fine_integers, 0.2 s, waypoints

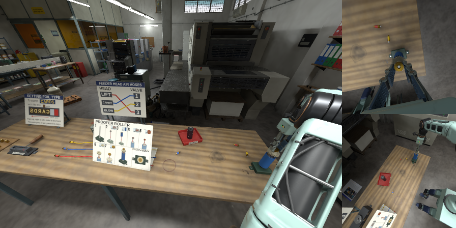R 494 -396 218, 0 0 -100, 4 -100 0, 29. Base. Camera 8 145 730, 82 9 -56, 11 -99 0
49409,-39551,21765,31406,618,13,2878,0,0,0

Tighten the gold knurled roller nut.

49397,-39564,21772,31408,481,13,4599,-1,7,2
